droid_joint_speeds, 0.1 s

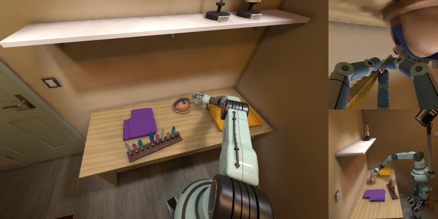R joints 45 86 43 -91 -65 -5, 647 -368 102, 83 42 -35, -20 84 51, 9, tips 0 -13 146, 10 6 146, -11 7 146. Torso joints 304. Base. Camera 42 179 834, 60 -26 -76, -40 -92 0

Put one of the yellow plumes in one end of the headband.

[0.00, 0.00, 0.00, 0.00, 0.00, 0.00, 1.00, 0.000, 0.000, 0.000, 0.000, 0.000, 0.000, 0.000, 0.000, 0.000, 0.000, 0.000, 0.000, 0.00]
